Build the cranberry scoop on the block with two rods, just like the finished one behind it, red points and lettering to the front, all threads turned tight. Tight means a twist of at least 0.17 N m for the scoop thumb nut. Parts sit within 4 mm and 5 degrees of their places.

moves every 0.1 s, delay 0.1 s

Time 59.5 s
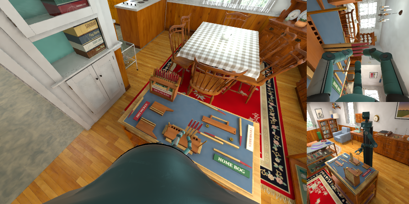C554 R542652301556509582551419473032t500475653i521512653m479512653e455636234

hold
B497500505
B490500516
B482500528
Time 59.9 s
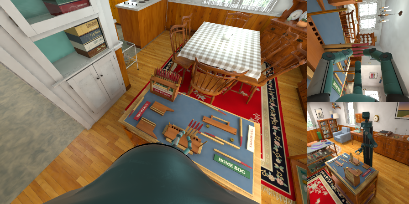C554 R542652300556509582552418474032t500475653i521512653m479512653e455636233

B475499537
R499498496500499500500 B469499544
B463499552
B459499560
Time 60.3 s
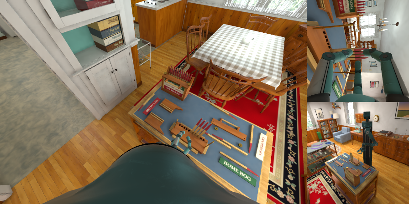C554 R542652301556509583552418474032t500475653i521512653m479512653e455637234

B457498568
B456498572
R500500500 B456498571
B458498568
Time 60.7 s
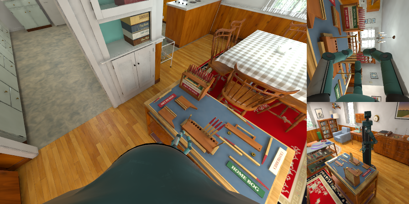C554 R542652301556509583552418474032t500475653i521512653m479512653e455637234

B462498565
B466499558
B471499547
R501501502 B478500537
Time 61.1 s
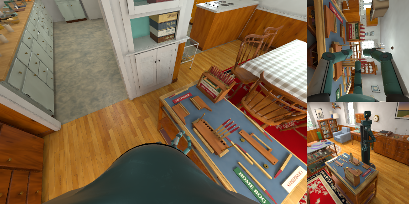C554 R542652301556509583552418474032t500475653i521512653m479512653e455637235

R501501501 B486500525
B493500513
B495500503
B489500495
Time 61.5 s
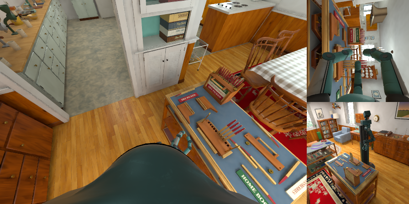C554 R542652301556509583552418474032t500475653i521512653m479512653e455637235

R501500500 B479500487
B468501478
R500498494501501500500 B458501469
B450502464
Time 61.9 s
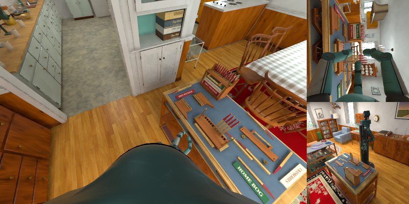C554 R543652300556509582552418474032t500475653i521512653m479512653e455637233

R500499497 B444503460
B439503457
B435503456
B433503455
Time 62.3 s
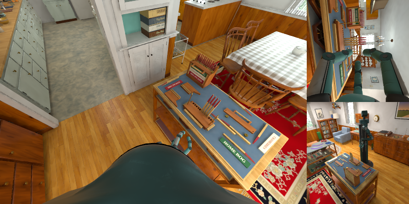C554 R543652300556509582552418474032t500475653i521512653m479512653e455637234

B432504454
B433504455
B436503459
B441503464
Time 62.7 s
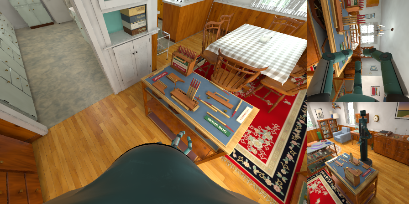C554 R542652301556509582552419473032t500475653i521512653m479512653e454637235

B448503466
B455502471
B463502479
B473501484
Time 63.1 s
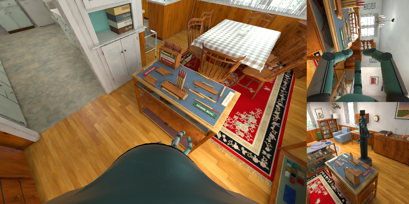C554 R543652301556509582551419473032t500475653i521512653m479512653e455637235

R499501503 B483501490
hold
B504501494
B514501486
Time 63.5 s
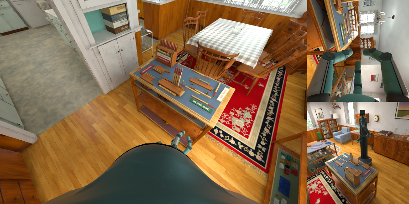C554 R542652301556509582551419473032t500475653i521512653m479512653e455637235

B524500474
R501501502 B533500463
B541499455
B548498447
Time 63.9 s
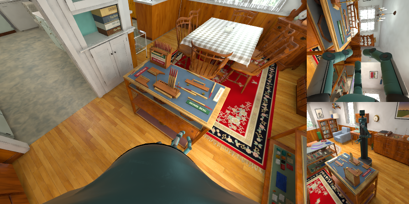C554 R543652301556509582551418473032t500475653i521512653m479512653e455637235

R501500502 B555497441
B560496437
B565496434
B568495432
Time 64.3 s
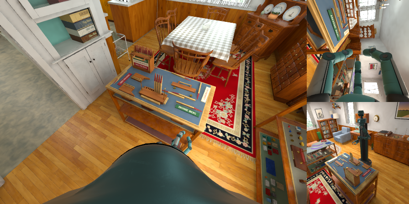C554 R543652301556509582551418473032t500475653i521512653m479512653e455637235

B569495431
B569495431
B568495434
B565495436
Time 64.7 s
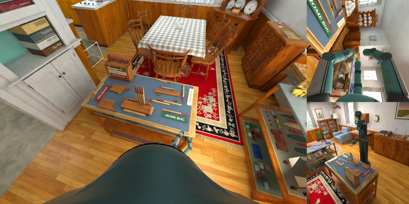C554 R543652301556509582551418474032t500475653i521512653m479512653e455637234

B561496442
B556496448
B549497454
B541497462
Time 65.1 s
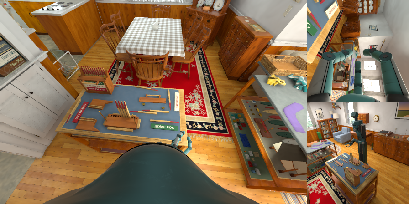C554 R543652300556509582551418474032t500475653i521512653m479512653e455637233

B533498471
B524498479
B515499488
R499499498
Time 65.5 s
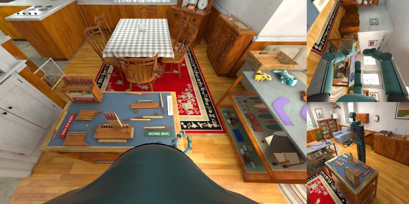C554 R543652300556509582551418474032t500475653i521512653m479512653e455637233

hold
hold
hold
hold
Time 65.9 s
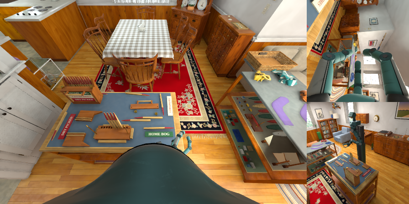C554 R542652301556509582551418473032t500475653i521512653m479512653e455637235

hold
hold
hold
hold
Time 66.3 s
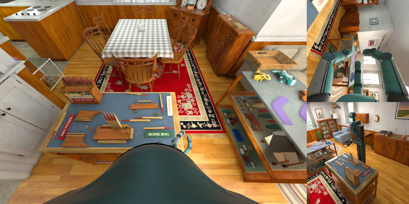C554 R542652301556509582551418474032t500475653i521512653m479512653e455636234

R500503504498498505500 B500500500
R499506511496497511500
R498510517493496516500
R496512522490495521500
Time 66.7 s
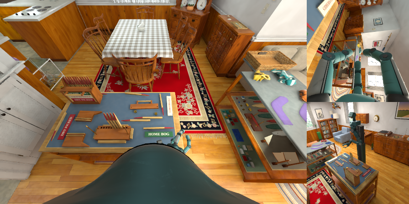C554 R542655305551521583564425480032t500475653i521512653m479512653e463640230

R491513526488496523500
R486514528487498523500
R478515528486500522500
R470515528485502521500
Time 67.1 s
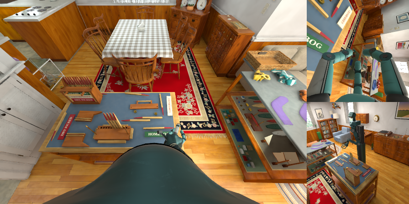C554 R535662317536552578585448495032t500475653i521512653m479512653e484647230

R462516527485505519500
R457517526485507517500
R452516526485508516500
R449516525485509516500
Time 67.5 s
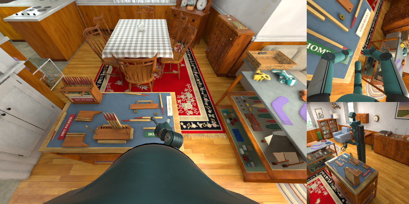C554 R517669328527575560595470495032t500475653i521512653m479512653e497650237

R447516524486510515500
R446515523486511513500
R445514522486511512500
R445513521486511511500
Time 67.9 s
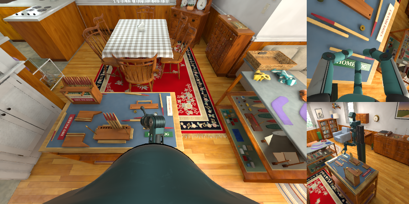C554 R493676337519590538598486484032t500475653i521512653m479512653e500650252

R445512520486512511500
R445512519486513511500
R445511518486513510500
R444511518486513509500
